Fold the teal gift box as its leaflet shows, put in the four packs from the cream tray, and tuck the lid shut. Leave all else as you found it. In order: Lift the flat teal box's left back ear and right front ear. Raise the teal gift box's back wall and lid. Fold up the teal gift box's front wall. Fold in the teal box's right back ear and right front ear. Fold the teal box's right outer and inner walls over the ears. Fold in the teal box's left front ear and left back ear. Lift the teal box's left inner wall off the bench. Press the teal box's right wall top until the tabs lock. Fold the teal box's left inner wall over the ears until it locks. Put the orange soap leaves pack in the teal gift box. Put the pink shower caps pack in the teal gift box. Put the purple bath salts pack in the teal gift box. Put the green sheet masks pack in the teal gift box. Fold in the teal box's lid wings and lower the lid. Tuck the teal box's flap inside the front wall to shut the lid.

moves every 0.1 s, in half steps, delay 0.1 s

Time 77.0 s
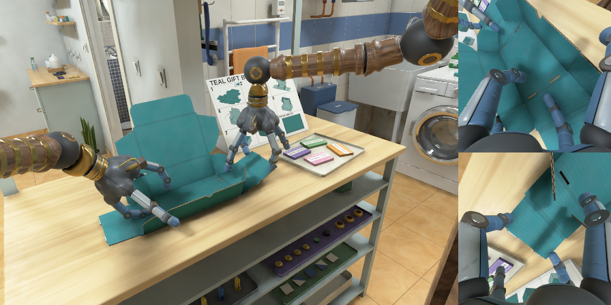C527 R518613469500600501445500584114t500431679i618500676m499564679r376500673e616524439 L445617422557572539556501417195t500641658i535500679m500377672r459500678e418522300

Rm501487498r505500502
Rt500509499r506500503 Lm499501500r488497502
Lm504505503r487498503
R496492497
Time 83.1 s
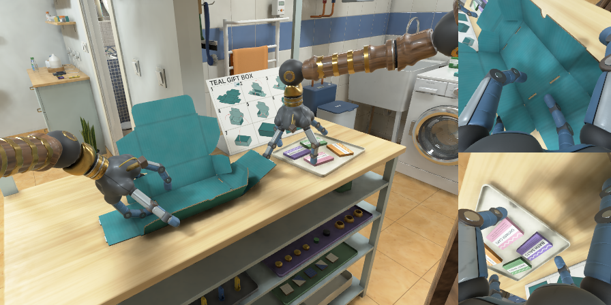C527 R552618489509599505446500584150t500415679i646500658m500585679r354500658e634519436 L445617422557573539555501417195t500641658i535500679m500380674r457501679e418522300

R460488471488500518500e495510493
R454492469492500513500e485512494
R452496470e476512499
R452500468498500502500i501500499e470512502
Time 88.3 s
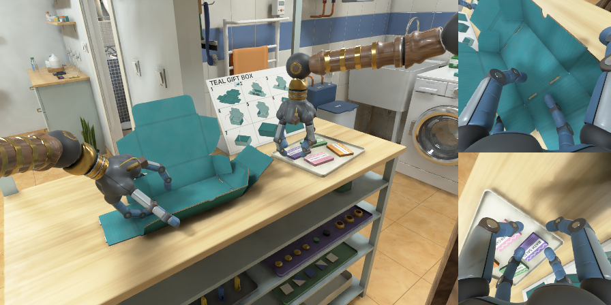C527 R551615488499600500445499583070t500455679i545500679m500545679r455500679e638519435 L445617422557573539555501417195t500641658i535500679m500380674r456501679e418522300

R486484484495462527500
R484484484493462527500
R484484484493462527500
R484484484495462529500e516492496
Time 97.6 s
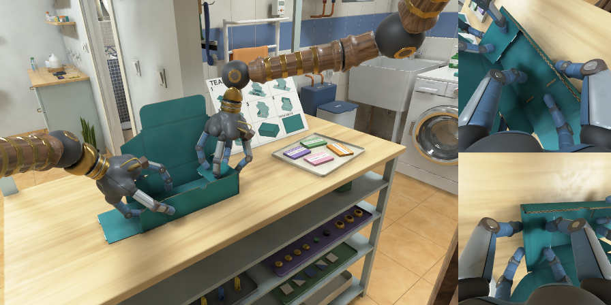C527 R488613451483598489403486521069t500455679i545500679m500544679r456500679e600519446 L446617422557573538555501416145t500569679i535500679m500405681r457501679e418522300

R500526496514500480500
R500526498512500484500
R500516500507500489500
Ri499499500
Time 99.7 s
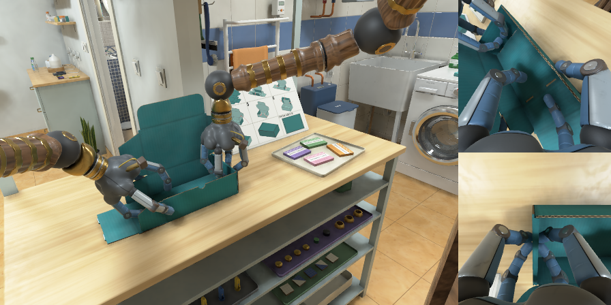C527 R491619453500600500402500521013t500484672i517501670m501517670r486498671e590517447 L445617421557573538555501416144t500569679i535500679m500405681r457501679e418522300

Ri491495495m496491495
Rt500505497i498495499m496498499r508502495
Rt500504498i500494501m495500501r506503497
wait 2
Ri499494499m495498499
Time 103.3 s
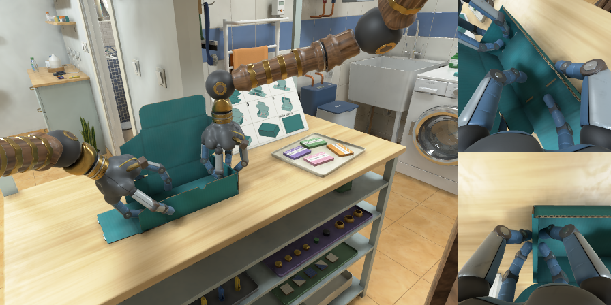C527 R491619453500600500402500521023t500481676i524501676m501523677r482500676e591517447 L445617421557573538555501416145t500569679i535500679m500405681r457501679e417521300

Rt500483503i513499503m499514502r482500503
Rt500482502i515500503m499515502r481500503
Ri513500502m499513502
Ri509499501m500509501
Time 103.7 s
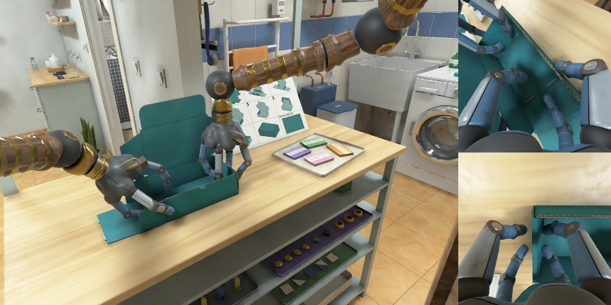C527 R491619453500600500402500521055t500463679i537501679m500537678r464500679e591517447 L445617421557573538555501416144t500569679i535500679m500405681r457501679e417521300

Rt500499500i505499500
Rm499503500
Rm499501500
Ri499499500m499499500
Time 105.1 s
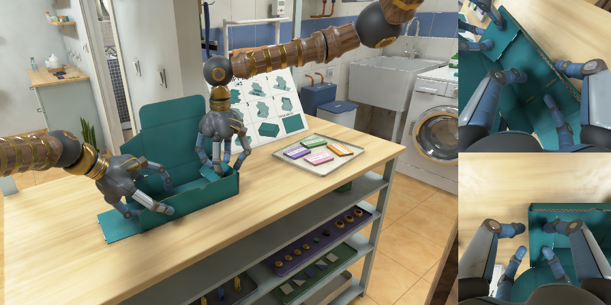C527 R490607453498600499402499521060t500460679i540499679m500539679r460500679e595514450 L445617421557573538555501416144t500569679i535500679m500405681r457501679e417522300

R524476515485500522500i500501500
R539498525481500528500m500501500
R537508522483500524500e572514479
R520504512
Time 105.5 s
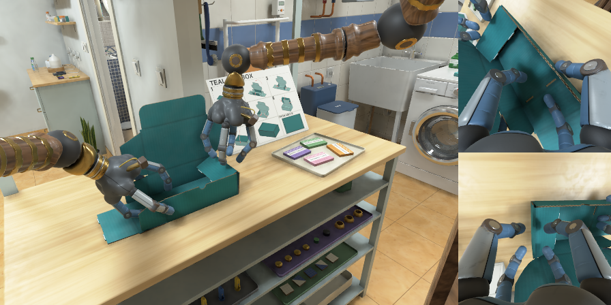C527 R495603456481597488404484522060t500460679i539500679m500540679r460500679e611516447 L445617421557573538555501416144t500569679i535500679m500405681r457501679e417522300

R504500502498500502500
hold
hold
hold
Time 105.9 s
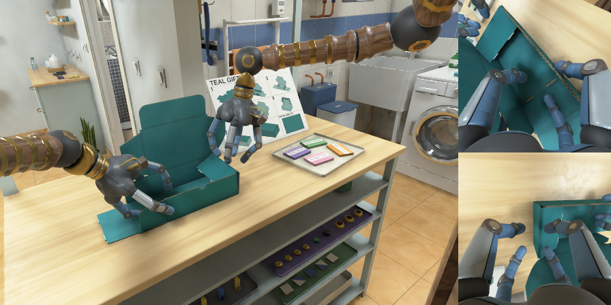C527 R496604457478597486404482522060t500460679i539500679m500540679r460500679e612516447 L445617421557573538555501416144t500569679i535500679m500405681r457501679e417522300

R495494495492500513500t500503500i498500500m500498500r504500500
R489488491483500526500t500509500i492500500m500492500r509500500
R487486492480500531500t500512500i488500500m500488500r513500500
R487486490480500531500t500513500i488500500m500488500r513500499
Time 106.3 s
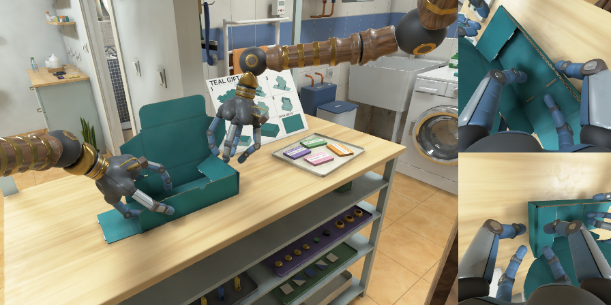C527 R494602455467592478407472524050t500466679i535500679m500536679r466500680e617520442 L446617421557573538555501416144t500569679i535500679m500405681r457501679e417522300

R489492491480500533500t500513500i488500500m500488500r514500499
R491498493480500533500t500512500i488500500m500488500r512500500
R496506497480500531500t500506500i494500500m500492500r505500500
R500510498480500531500t500503499i494500499m500494499r504500499
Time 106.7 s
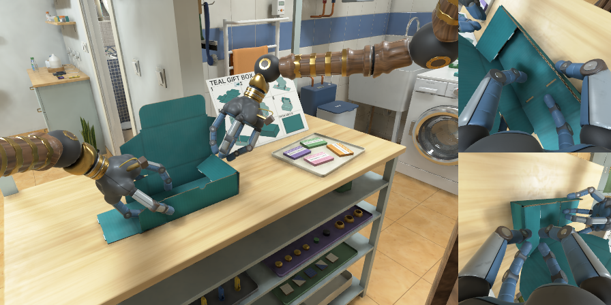C527 R491600453447577465416455529019t500482679i521500680m500521680r481500680e621528432 L446617421557573538555501416144t500569679i535500679m500405681r457501679e417522300

R502512500481500528500t500503499i496500498m500496498r505500498
R502510498485500524500t500506497i492500496m500493496r509500496e487524473
R502508498490500517500t500500499i499500500m500499500r501500500e488512485
R500504498495500509500t500501499i496500499m500496499r502500499e489506493
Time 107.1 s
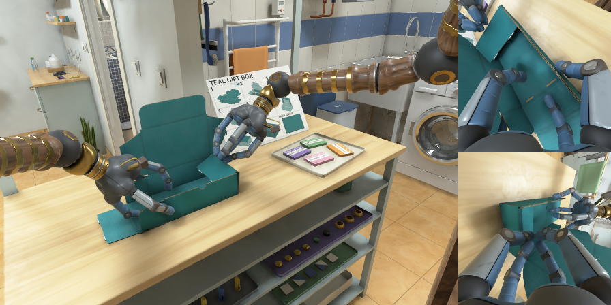C527 R490602453434561456425444535010t500486678i515500677m500516677r487500677e620533426 L446617421557573538555501416144t500569679i535500679m500405681r457501679e417522300

R500506498t500503498i495500497m500494497r505500497
R500510498498500500500i493500496m500493496
R502514498t500503499i496500498
R502518498t500499501i501500501m500501501r499500501
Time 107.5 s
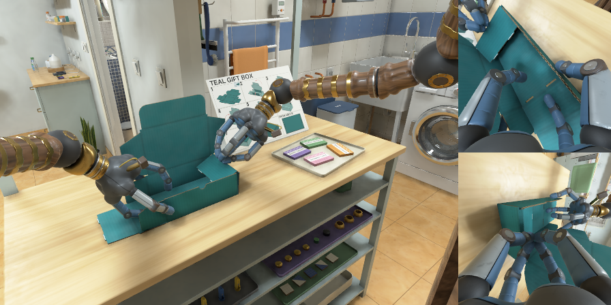C527 R490604453432557455427442537005t500488676i512500676m500512676r489500676e619534425 L446617421557573538555501416144t500569679i535500679m500405681r457501679e418521301

R502522498t500499501i499500500m500499500r500499500
R500528500t500501500i496499498m500495498r503498499
R500532500t500499500i497499498m499495497r501497499
R500536500t500497502i498498499m499495498r500496501
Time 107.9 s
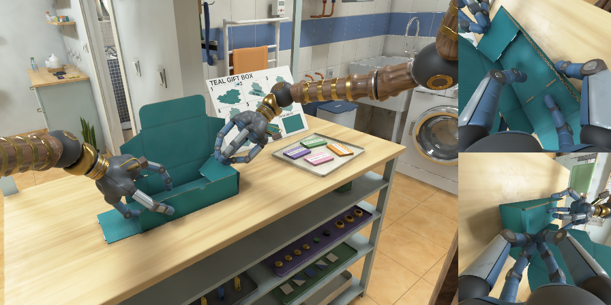C527 R491605453431556455428442537003t500492675i512502676m501515678r491504675e618535424 L446617421557573538555501416144t500568679i535500679m500404681r457500679e418521301

Rt500495503i499497500m498496498r498495502
Ri498497499m498494497r498494502
Ri498497499
Rm497494497
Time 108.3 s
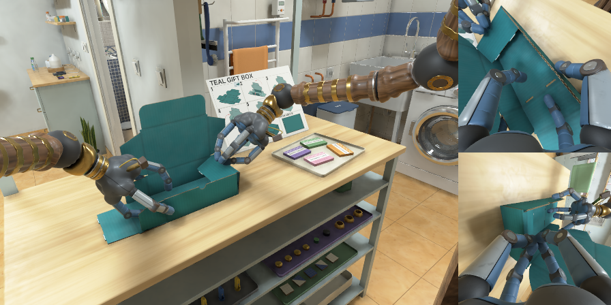C527 R491606452431556455428442538002t500495673i513503677m503517679r492507674e617535423 L446617421557573538555501416144t500568679i535500679m500404681r457500679e418522302

R498528502t500493505i499497500m497495498r497496503
R500512504t500485506i506497501m497503499r489496504
R505494507504498498500t500478505i520497502m497517500r475496505e507492511
R507480507505498493500t500467506i521498501m498521500r474496504e516484518
R508470503508500487500t500470506i524499501m500523501r467496505e521478524
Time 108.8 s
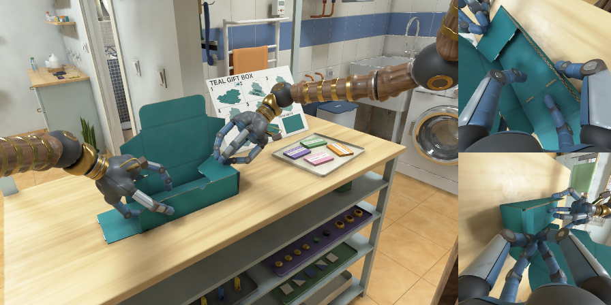C527 R490605453431557455427442537012t500490673i520501678m500521678r487505674e618535424 L445617421557573538555501416144t500569679i535500679m500404681r457500679e418522301

R506468497513500478500t500475504r470495504
R506470497517498474500t500474503m500508500r476495502 Lt500501500r497498500
R513478505519498472500t500487501r483496501 Lt500502499r496497500
R522488511519500472500t500499500r500500501 Lt500502499r494497500
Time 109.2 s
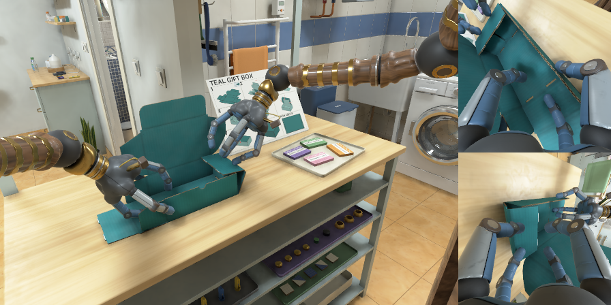C527 R492599454441571461419450532069t500455679i543500679m500543679r452499679e623529431 L445617421557573538555501416144t500569679i535500679m500405681r457501679e417522301

R528496517519500472500t500506500r508501500 Lr491496501
R533502520519500472500t500506500r509502500e493458545 Lt500497500r488495502
R528504517515500478500r506501499 Lt500494501r487495503
R522502511510498485500
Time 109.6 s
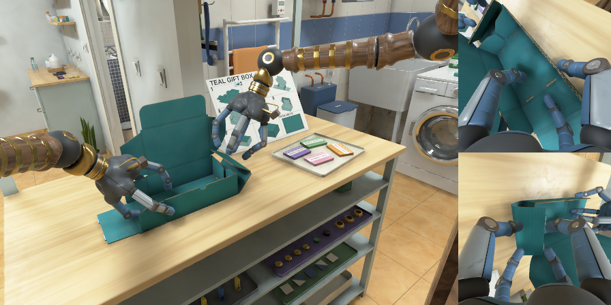C527 R498599458458587472410465526070t500454679i544500679m500544679r453499679e624520440 L445617422557573538555500417147t500572678i535500679m501406681r458500678e418522300

R510502503505498491500
Lt500497500r497501502
Lt500496499r496502502
Lt500495499r494502502
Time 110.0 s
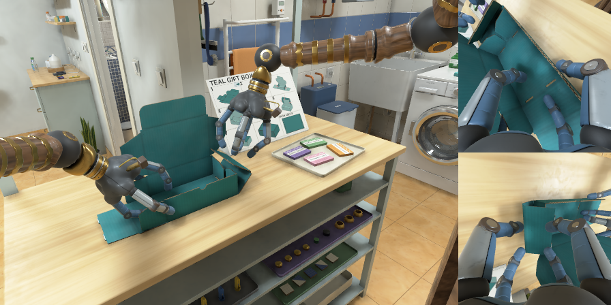C527 R501600460465591477407470524069t500456679i544500679m500544679r455500678e623517443 L446617421557573538555500417146t500571679i535500679m501405681r457500678e418522300

Lt500494498r492501502
Lt500492499r489501502
Lt500492499r488500502
hold
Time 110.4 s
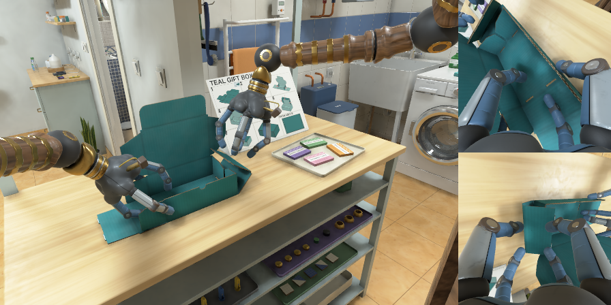C527 R501600460465591476407470524069t500456679i544500679m500544679r455500678e623517443 L445617422557573538555500417145t500570678i535500679m501406681r457501679e417522300

hold
hold
R500498498
R498498498
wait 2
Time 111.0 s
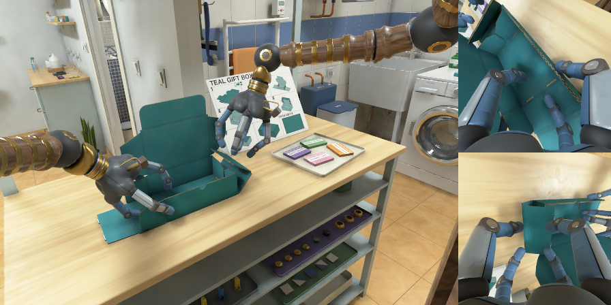C527 R501599460465591476407470524069t500456679i544500679m500544679r455500678e623517443 L445617422557573538555501417144t500569678i535500679m500405681r457500679e417522300

R502500498
hold
R508506503495500507500
R522516513486500520500
R533524520481500528500
R535528520480500531500
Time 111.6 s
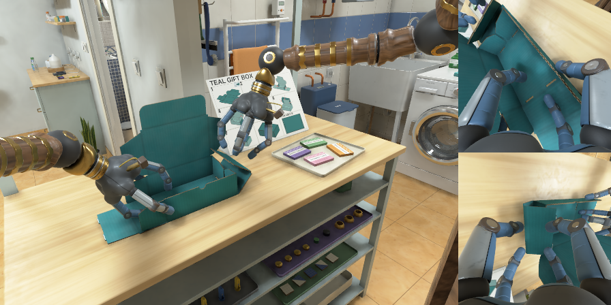C527 R503601461459587472410465525069t500456679i544500679m500544679r456500678e626519440 L445617421557573538555501417144t500569678i535500679m500405681r457501679e417522300

R526530515483502528500
R513528508485502524500
R500528498488500520500e480522482
R489526489492500515500
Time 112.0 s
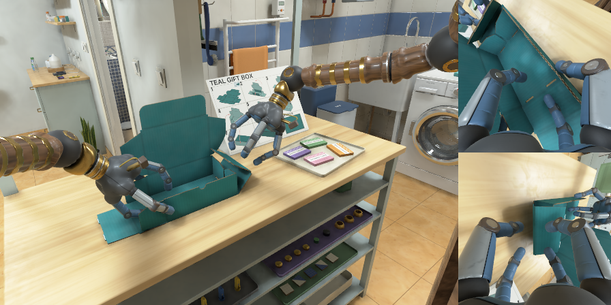C527 R508607465442572461419451531069t500456679i544500679m500544679r456500678e628527430 L446617421557573538555501417144t500569678i535500679m500405681r457500679e417522300

R480520484493500509500
R476510483497500504500
R473504479
R471500479
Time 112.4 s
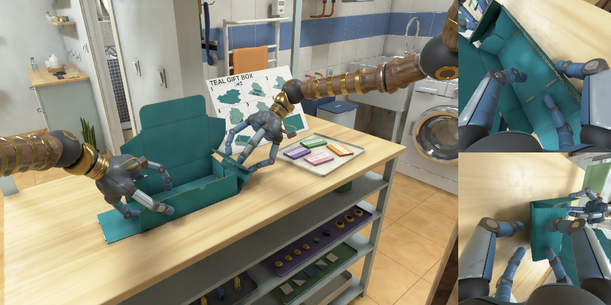C527 R504611462436564457423446534069t500456679i544500679m500544679r456500678e623531428 L446617422557573538555501417144t500569678i535500679m500405681r457500679e417521301

R471498479502502498500
R471496477503500494500
R469492478507500491500e490490519
R469490480510500487500
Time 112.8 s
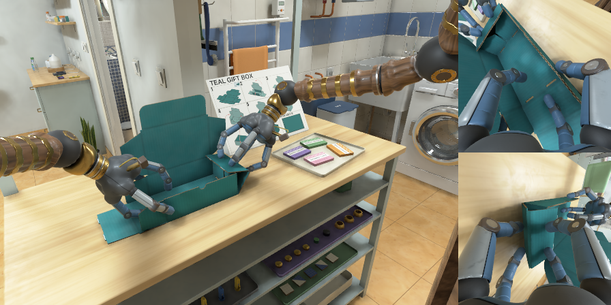C527 R497611458438566458422447533069t500456679i544500679m500544679r456500678e621532428 L446617421557573538555501417144t500569678i535500679m500405681r457500679e417521301

R473490479514500480500
R473490479515500476500r500500501
R476492483517500474500
R480496484519500472500r501501500
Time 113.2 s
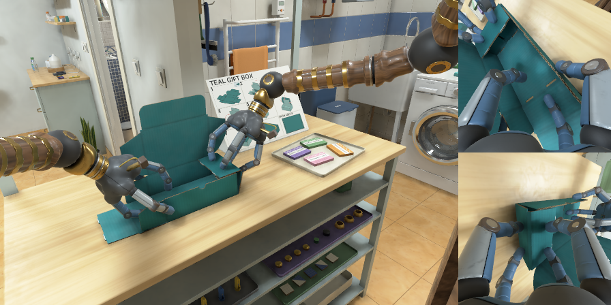C527 R491610454450580467414458528069t500455679i544500679m500544679r455499679e617525437 L445617422557573538555501417144t500569678i535500679m500405681r457500679e417522300

R484500486520500469500r502502500
R488504487520500469500
R491508491520500469500e438468538
R493512493520500469500r502502499 Lt500501501r498499500
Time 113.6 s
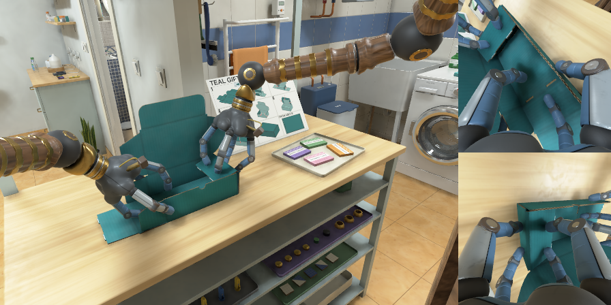C527 R489610452467592478407473524070t500455679i544500679m500544679r455499679e610521443 L445617422557573538555501417144t500569678i535500679m500405681r457501679e417522300

R495518495519500472500r502502499 Lr497499500
R495524495519500474500t500501499 Lt500500502r495498501
R497526494517500476500i501500501 Lt500498501r492498502
R500530496515500478500 Lt500496500r489497503
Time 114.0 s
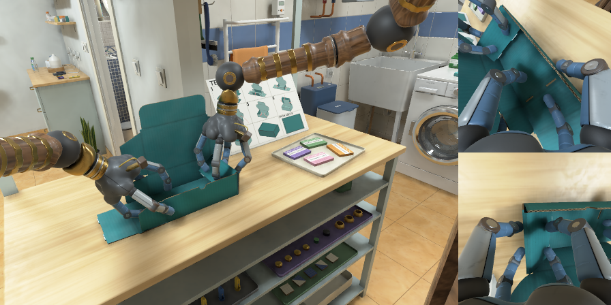C527 R488614452488599492403490521069t500456679i544500679m500544679r456500679e596516448 L445617421557573538555500417146t500572680i535500679m501405681r458501678e418522301

R500526498510500485500 Lt500495499r487496503
R502512500505500491500t500500501
R502502500i499500500
hold
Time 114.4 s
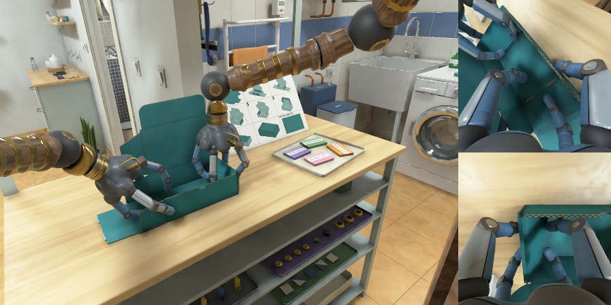C527 R488619451500600500402500521069t500456678i545500679m500544679r456501679e587515448 L445617421557573538555500417145t500570680i535500679m501405681r457500679e418521301

Ri499500499
Rr501500500
Ri499500499
R504500500r500499500
hold
Ri499499500
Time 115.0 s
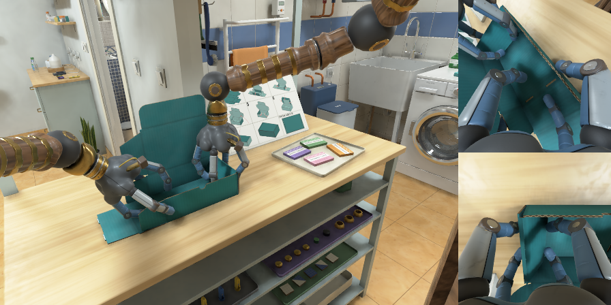C527 R488619451500600500402500521069t500456679i544501679m500545679r456500679e587515448 L445617421557573538555500417145t500570679i535500679m501405681r457500679e418521301

R502500500
Rm499499500r499500500
Rt500504500i500499500m500498500r503500500
R504500502t500509500i501500500m500492500r508500500
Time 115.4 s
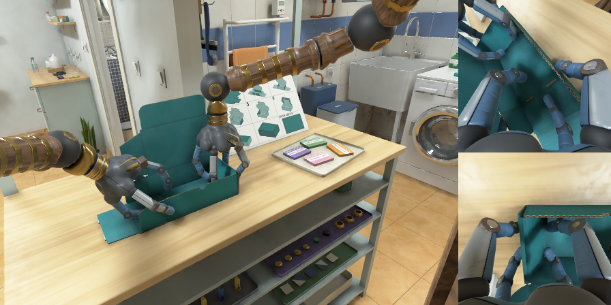C527 R488620452500600500402500521068t500456679i544500679m500544679r456500679e587515448 L445617421557573538555500417145t500570679i535500679m501405681r457500679e418521301

R506500503t500513500m500501500r512500500
R506498503t500507500m500501500r512500500
R506498501t500497499
R504498502t500508496i488500496m499483495r509500495
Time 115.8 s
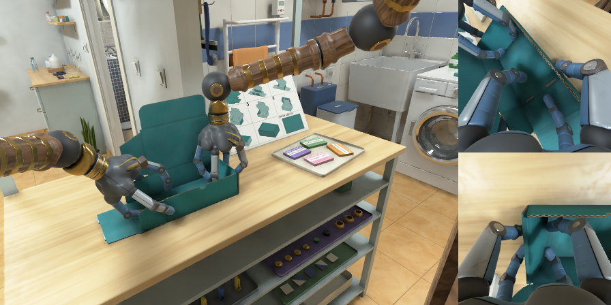C527 R489620452500600500402500521058t500466680i545500679m501544679r467500680e587515448 L445617421557573538555500417145t500570679i535500679m501405681r457500679e417521301

R506500501t500518492i475500491m499472489r521500488
R506500501t500524488i468500485m499465483r528500482e499494506
R506498499t500516491i478500489m499478489r523501486 Lt500500499r497500500
R502496500t500512494i488500495m499490496r517501491 Lt500499499r496500501
